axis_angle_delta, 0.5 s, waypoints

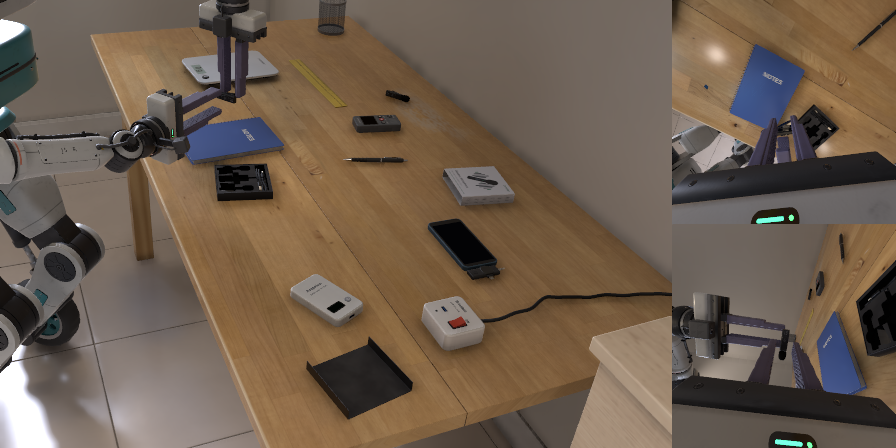R 517 124 146, 25 97 0, 0 0 -100, 30. L 538 175 159, 0 0 -100, 98 -22 0, 25. Base. Camera 1112 -1184 817, -20 81 -55, 96 28 7

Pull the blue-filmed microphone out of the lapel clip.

right position: 0.7 2.6 -0.1; rotation: -0.42 0.16 0.89 0.3
left position: 0.0 0.0 0.0; gripper: 0.0
